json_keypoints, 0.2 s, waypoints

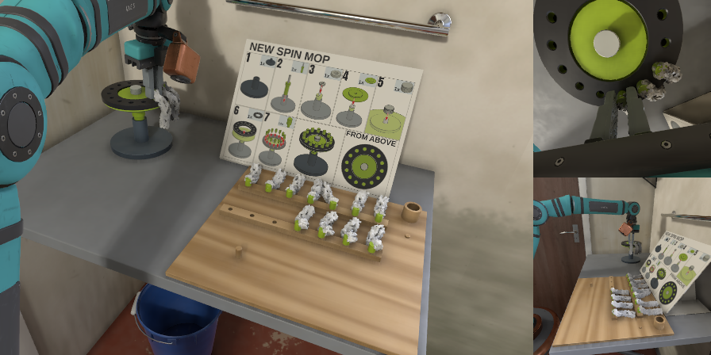R 842 177 164, 2 6 -100, 95 -32 0, 13. Camera 53 -305 545, 80 20 -56, 28 -96 7
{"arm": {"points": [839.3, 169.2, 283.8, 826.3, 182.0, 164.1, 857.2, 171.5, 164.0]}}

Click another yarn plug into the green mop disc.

{"arm": {"points": [836.7, 161.6, 271.8, 830.8, 176.6, 152.5, 850.2, 170.0, 152.5]}}
